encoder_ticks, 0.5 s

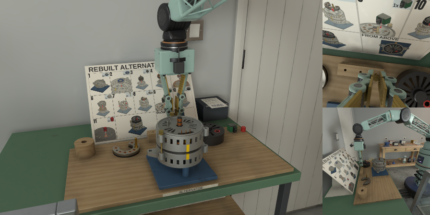R joints -12 67 43 0 69 13, 1080 227 102, 0 0 -100, -1 -100 0, 11. Torso joints 147. Camera 245 492 470, 90 -23 -36, -26 -97 -2
1909,2814,2542,2048,2834,2192,11,147

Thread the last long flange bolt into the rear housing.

1909,2807,2539,2048,2843,2189,0,147
